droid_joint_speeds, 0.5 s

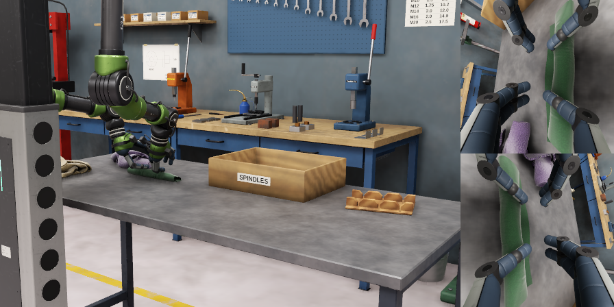R joints -16 -13 90 19 -71 -3, 442 -52 49, 65 39 -65, 72 -3 69, 20, tips 0 -18 145, 12 19 146, -12 19 147. L joints -17 -11 88 19 -72 -7, 446 39 49, 61 -45 -65, -72 2 -69, 19, tips 0 17 145, 12 -19 147, -12 -19 147. Torso joints 839. Base. Camera -1076 -1496 458, 79 59 -17, 60 -80 0

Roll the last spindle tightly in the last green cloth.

[0.07, 0.19, -0.20, 0.01, -0.01, -0.08, 0.78, 0.000, -0.005, 0.002, 0.000, 0.000, 0.000, 0.000, 0.000, 0.000, 0.05, 0.19, -0.21, 0.00, 0.00, -0.06, 0.79, 0.000, 0.007, 0.001, 0.000, 0.000, 0.000, 0.000, 0.000, 0.000, 0.000, 0.000, 0.000, 0.000]
